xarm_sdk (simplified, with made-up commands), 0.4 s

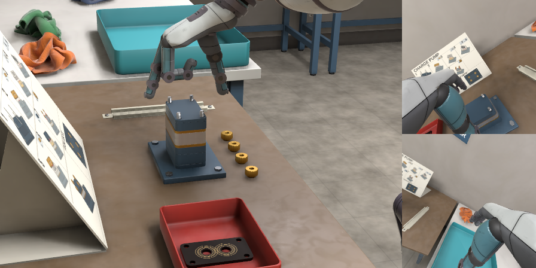R 545 -429 444, 0 0 -100, 100 0 0, 119, tips 21 -14 152, 30 130 154, 6 130 155. L 704 161 155, 2 0 -100, -99 -12 -2, 83, tips 21 12 152, 22 -129 153, 9 -55 93. Camera 837 1342 585, -12 -91 -40, -99 13 1
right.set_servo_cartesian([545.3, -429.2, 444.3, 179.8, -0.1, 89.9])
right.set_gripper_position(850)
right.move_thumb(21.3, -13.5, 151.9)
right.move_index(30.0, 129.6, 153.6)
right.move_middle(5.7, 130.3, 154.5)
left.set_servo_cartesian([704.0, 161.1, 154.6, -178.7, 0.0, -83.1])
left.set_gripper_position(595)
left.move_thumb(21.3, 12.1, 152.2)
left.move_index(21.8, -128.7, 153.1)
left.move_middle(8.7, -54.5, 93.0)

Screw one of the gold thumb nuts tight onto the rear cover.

right.set_servo_cartesian([545.0, -429.1, 444.5, 179.8, -0.1, 89.9])
left.set_servo_cartesian([663.6, 187.5, 160.2, -178.7, -0.2, -72.7])
left.set_gripper_position(410)
left.move_thumb(21.5, -7.3, 153.7)
left.move_index(21.8, -112.9, 154.8)
left.move_middle(8.4, -54.3, 92.5)
